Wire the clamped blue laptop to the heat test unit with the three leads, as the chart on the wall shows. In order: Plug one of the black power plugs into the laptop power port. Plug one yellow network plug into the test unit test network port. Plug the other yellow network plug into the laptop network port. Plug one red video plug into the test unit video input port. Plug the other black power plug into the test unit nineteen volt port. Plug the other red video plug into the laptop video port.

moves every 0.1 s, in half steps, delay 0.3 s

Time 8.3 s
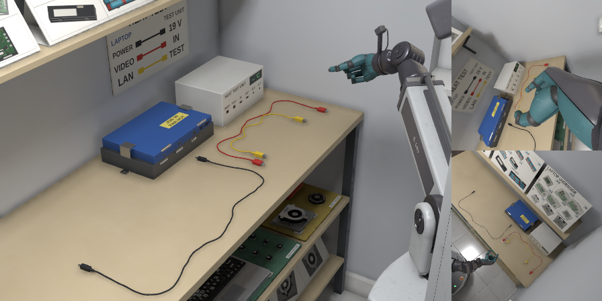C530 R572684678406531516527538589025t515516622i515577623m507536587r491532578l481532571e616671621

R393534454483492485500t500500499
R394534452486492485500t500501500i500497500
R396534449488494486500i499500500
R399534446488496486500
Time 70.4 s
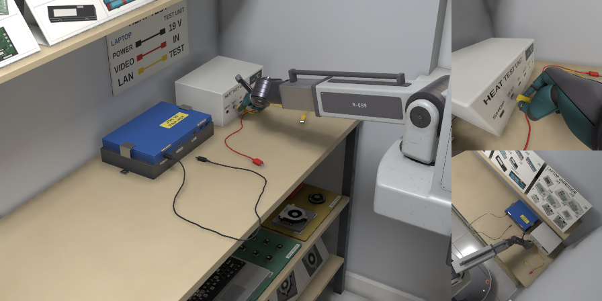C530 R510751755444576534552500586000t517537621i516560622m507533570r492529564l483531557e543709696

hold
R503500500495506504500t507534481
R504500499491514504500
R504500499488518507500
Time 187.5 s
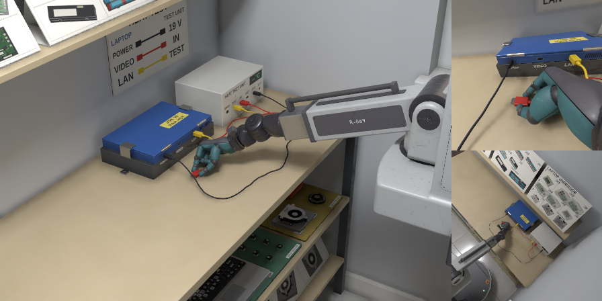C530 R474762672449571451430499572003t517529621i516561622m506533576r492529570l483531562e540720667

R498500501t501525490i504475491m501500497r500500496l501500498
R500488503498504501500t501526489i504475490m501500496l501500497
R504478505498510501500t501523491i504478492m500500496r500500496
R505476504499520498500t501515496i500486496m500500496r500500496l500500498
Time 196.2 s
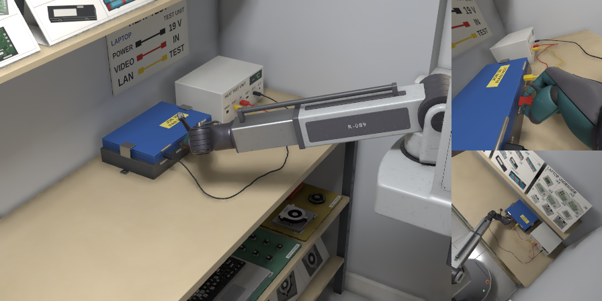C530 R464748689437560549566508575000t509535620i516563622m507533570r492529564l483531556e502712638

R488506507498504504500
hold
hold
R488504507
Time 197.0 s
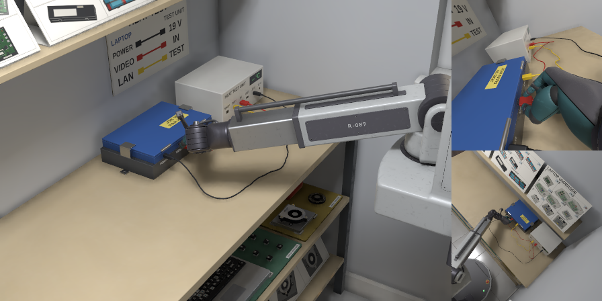C530 R464748689438560551569511571000t508535619i516563622m507533570r492529564l483531556e501711638

R486504508498502501500
R486504508
R484504509498502501500
hold
hold
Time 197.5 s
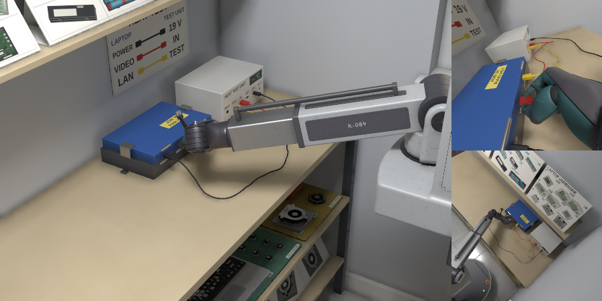C530 R464747689438560551570512571000t508535619i516563622m507533570r492529564l483531556e500711638

R487506510498502501500t512534482
hold
hold
R487504510
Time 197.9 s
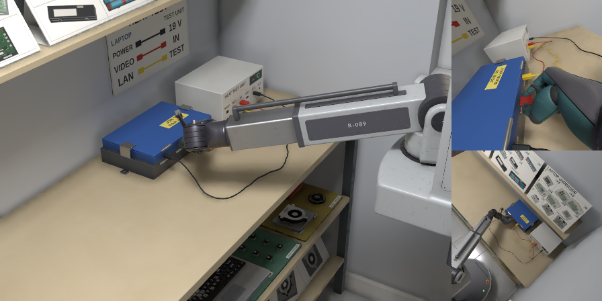C530 R463747689439560551571512570000t507536619i516564622m507533570r492529564l483531556e499711638

hold
R487506510
hold
hold
hold
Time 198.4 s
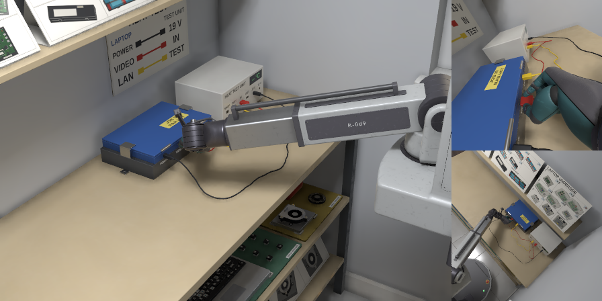C530 R463747690439561552572513569000t506537619i516564622m507533570r492529564l483531556e498710638

R486506508
R484506509502500499500
hold
R484506509502498499500
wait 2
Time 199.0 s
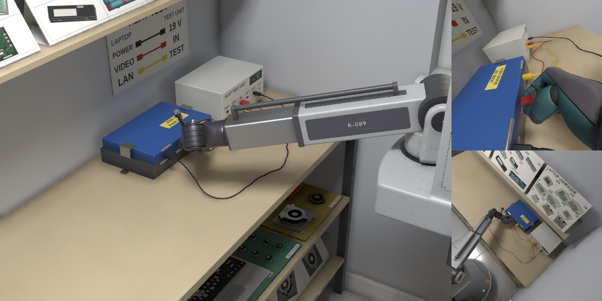C530 R463747690440561552572513568000t505537618i516564623m507533570r492529564l483531556e498710638

R484506509503500500500
hold
R487506510502498499500
R487506510
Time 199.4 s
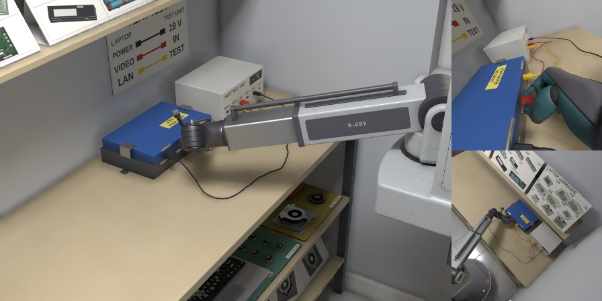C530 R463747690440561552572512569000t505538618i516565623m507533570r492529564l483531556e497710638

hold
hold
hold
R484506509502500499500
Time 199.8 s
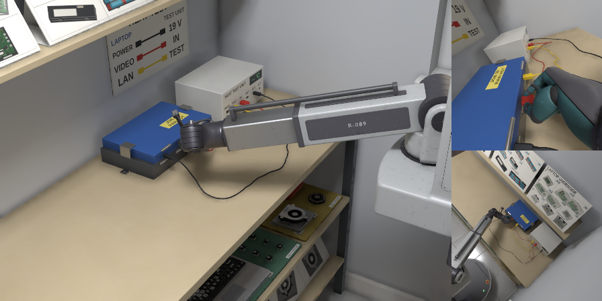C530 R462747689441561553572511569000t505539618i515566623m507533570r492529564l483531556e497711638

R483506510500502497500
R483506510
R483506510500500497500
R483506510502500496500
R483504510500500497500
hold
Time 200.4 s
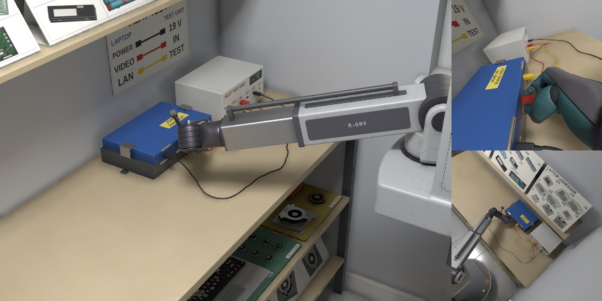C530 R462747689442562553573510567000t504540617i515567623m507533570r492529564l483531556e495711638

Rt515528485
hold
hold
Rt521527485i508458482
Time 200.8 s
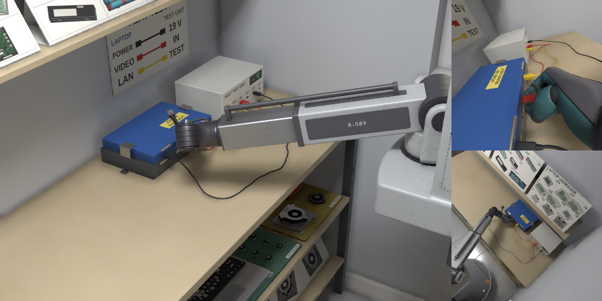C530 R462747690445563554574508567000t504541617i515568623m507533570r492529564l483531556e493710638

hold
hold
Rt519527485
Rt519528484
hold
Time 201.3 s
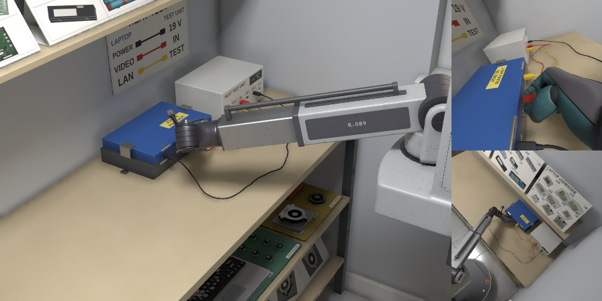C530 R461747690445563554574508567000t508540618i515568623m507533570r492529564l483531556e493710638

hold
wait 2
R498502504500500500500t506487504i500499500m499504517r499503517l499501513
Rt507481504i499503500r498504518
R498502504t508476503i499507500r498505516
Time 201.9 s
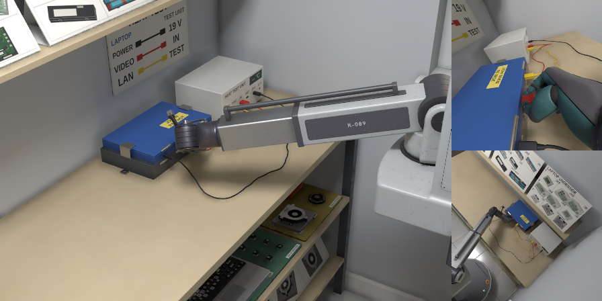C530 R461747690444563554574508567000t510539619i516567623m507533570r492529564l483531556e493711638

R500502503t509473503i499509500r499502505l500501504
Rt510474503i500506500r500499498l500501502
Rt510476502i500502500r501498496
Rt511478502i500499500
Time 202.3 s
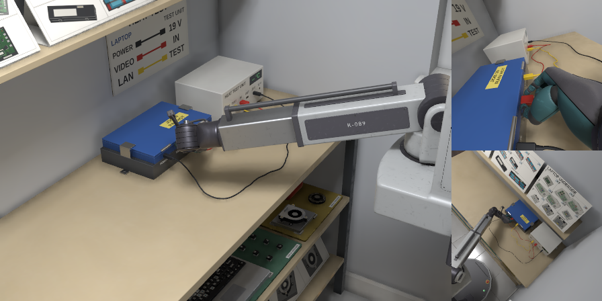C530 R462747690445563554574508567009t511530619i515572623m506536586r491533582l482532569e494711638

Rt512479502
R491502504t513481502r500500499
R502494499
R514482489t514482502
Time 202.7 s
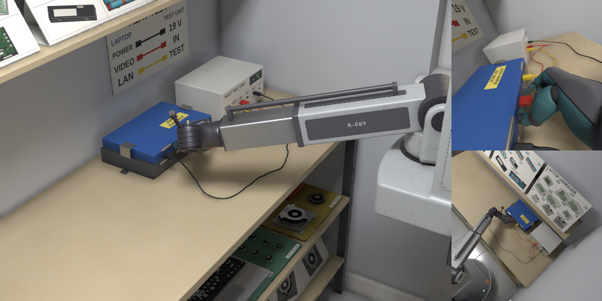C530 R463747689444563554574508567020t512521620i515575623m506537587r491531579l482533570e495710638

R528460484499496498500
R537438480497490492500t508496499
R548424474495484486500t494512500
R556420471492480483500t490515500
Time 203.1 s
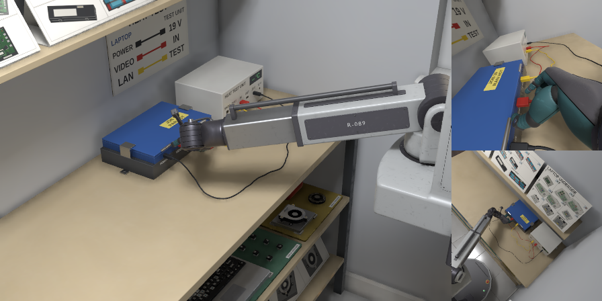C530 R465744687444563553573508568035t522506622i515575623m506537587r491531579l482533570e497709636

R557418469493478480500t491513500
R553422470494478482500
R545436476495480484500
R535452484496486488500
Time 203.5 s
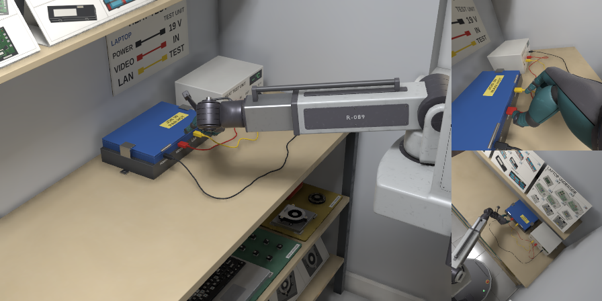C530 R476728681445572543564504577025t517515622i515575623m506537587r491531579l482533570e510693632

R518472491498492494500
hold
hold
hold
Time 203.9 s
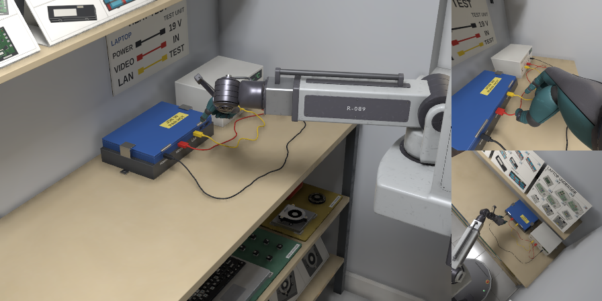C530 R485715675448579533554500584021t515520622i515575623m506537587r491531579l482533570e522679630

hold
hold
hold
hold
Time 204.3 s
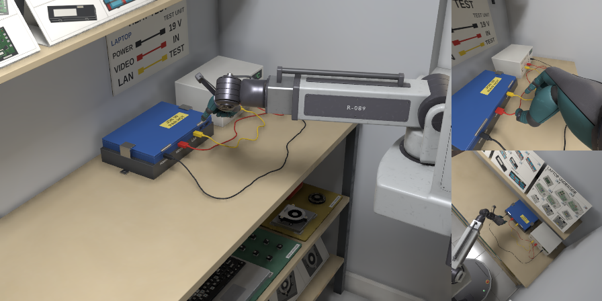C530 R485715675448579533553500585021t515520622i515575623m506537587r491531579l482533570e523678629

hold
hold
hold
hold
